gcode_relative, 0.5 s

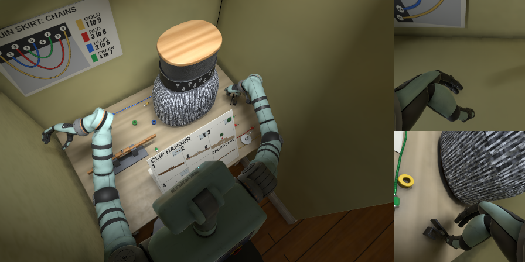R 519 -564 762, 2 -31 -95, 79 59 -17, 29, tips 13 19 104, 18 60 105, 4 60 105. L 606 268 1002, -18 74 -65, -74 -54 -40, 44, tips 12 -11 105, 17 -67 106, 3 -67 105. Base. Camera 85 94 1890, 29 -30 -91, -57 -82 9

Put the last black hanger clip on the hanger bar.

T1 G91 G1 X1.9 Y-6.4 Z-19.9 A0.1 B-0.5 C0.5 S28.7
T2 G91 G1 X0.0 Y0.0 Z0.0 A0.0 B0.0 C0.0 S44.2
